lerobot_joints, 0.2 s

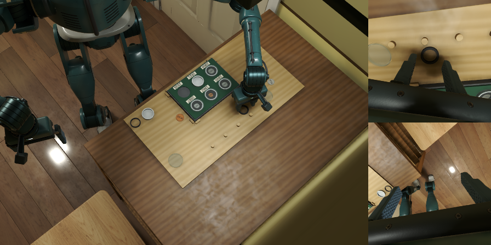R joints 105 40 -87 84 -79 104 -135, 509 -219 1095, 0 0 -100, 0 -100 0, 110. L joints 46 68 -51 89 75 -87 21, 445 452 850, 0 0 -100, 9 -100 0, 48. Torso joints 384. Base. Camera 981 52 2141, -38 12 -92, 27 96 1
{"right_j1.pos": 105.4, "right_j2.pos": 39.8, "right_j3.pos": -87.0, "right_j4.pos": 83.6, "right_j5.pos": -79.4, "right_j6.pos": 103.9, "right_j7.pos": -134.5, "right_grip.pos": 100, "left_j1.pos": 45.9, "left_j2.pos": 68.5, "left_j3.pos": -50.7, "left_j4.pos": 88.9, "left_j5.pos": 74.9, "left_j6.pos": -86.9, "left_j7.pos": 20.6, "left_grip.pos": 44, "t1.pos": 383.7, "forward.pos": 0.0, "left.pos": 0.0, "turn_left.pos": 0.0}

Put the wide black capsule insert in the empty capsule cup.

{"right_j1.pos": 105.4, "right_j2.pos": 39.8, "right_j3.pos": -87.0, "right_j4.pos": 83.6, "right_j5.pos": -79.4, "right_j6.pos": 104.0, "right_j7.pos": -134.5, "right_grip.pos": 100, "left_j1.pos": 44.9, "left_j2.pos": 68.0, "left_j3.pos": -51.1, "left_j4.pos": 88.1, "left_j5.pos": 74.3, "left_j6.pos": -85.5, "left_j7.pos": 20.4, "left_grip.pos": 44, "t1.pos": 383.7, "forward.pos": 0.1, "left.pos": 0.0, "turn_left.pos": 0.0}
